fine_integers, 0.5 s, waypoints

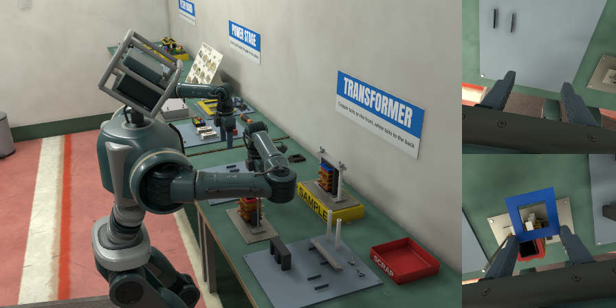R 417 -36 965, 9 0 -100, -3 -100 0, 61. L 406 296 997, 0 0 -100, 0 -100 0, 67. Base. Camera -149 -1358 1776, 29 85 -43, 94 -34 -4
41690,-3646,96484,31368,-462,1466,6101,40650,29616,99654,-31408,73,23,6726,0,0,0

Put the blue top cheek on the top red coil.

35599,-471,94481,31424,-109,1913,4975,40635,29609,99662,-31415,72,19,6726,-13,-4,0
